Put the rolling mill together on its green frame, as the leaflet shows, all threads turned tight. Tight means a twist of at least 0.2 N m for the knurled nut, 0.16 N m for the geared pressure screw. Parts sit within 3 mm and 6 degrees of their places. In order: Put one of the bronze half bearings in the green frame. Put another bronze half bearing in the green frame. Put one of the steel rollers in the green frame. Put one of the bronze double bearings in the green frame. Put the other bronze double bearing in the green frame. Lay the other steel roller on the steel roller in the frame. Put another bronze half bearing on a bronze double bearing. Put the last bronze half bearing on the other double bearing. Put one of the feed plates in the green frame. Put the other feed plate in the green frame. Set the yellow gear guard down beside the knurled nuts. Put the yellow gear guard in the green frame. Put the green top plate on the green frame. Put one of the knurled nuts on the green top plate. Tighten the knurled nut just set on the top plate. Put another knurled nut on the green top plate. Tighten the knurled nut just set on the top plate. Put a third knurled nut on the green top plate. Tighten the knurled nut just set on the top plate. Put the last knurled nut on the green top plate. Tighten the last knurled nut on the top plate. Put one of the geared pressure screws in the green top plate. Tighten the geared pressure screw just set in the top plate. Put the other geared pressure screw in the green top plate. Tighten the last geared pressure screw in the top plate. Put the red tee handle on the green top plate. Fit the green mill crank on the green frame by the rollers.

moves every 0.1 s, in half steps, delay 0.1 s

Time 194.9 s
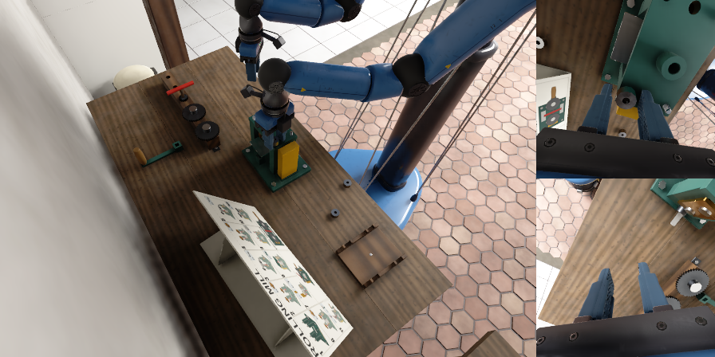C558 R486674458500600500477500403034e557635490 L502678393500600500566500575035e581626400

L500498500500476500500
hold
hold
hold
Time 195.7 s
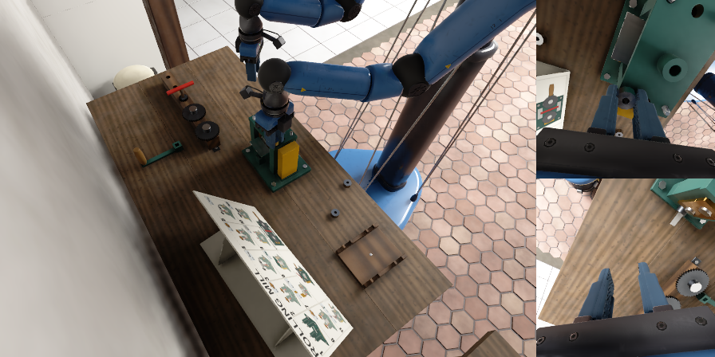C558 R486674458500600500477500403034e557635490 L502678393500600500578500563023e581626400

L500500500500616500500
L502500499500614500500
L502500499500614500500
L502500501500614500500
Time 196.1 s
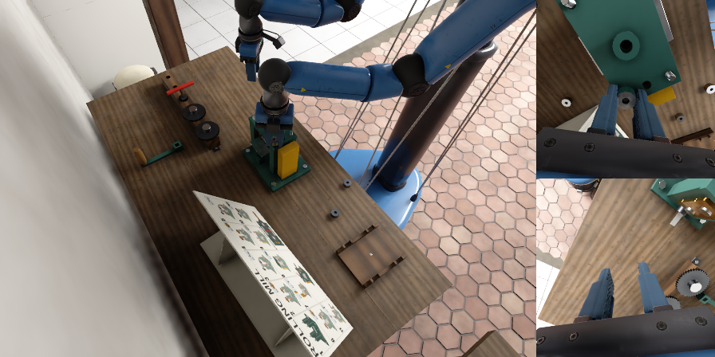C558 R486674458500600500477500403034e557635490 L502678393500600499598500481023e581627400

L504500501500616500500
L504500499500614500500
L504500499499614498500
L504500499499614498500
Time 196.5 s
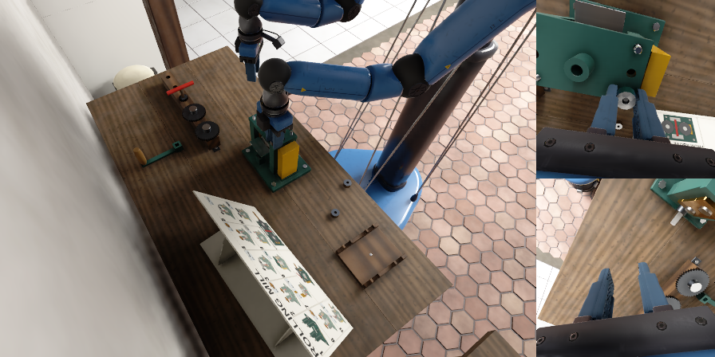C558 R486674458500600500477500403034e557635490 L502678393500600500548500412023e582627400

L504500499499614498500
L506500498499614498500
L505500496499616498500
L505500496499614498500
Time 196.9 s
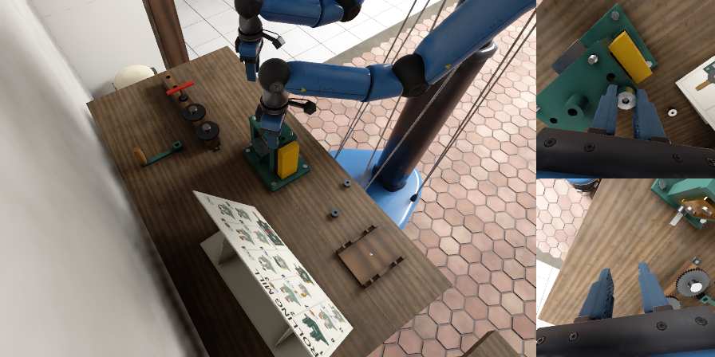C558 R486674458500600500477500403034e557635490 L502678393500600500464500407023e582627400

L505500496499614498500
L505500494499614498500
L503500495499614498500
L503500495498614499500
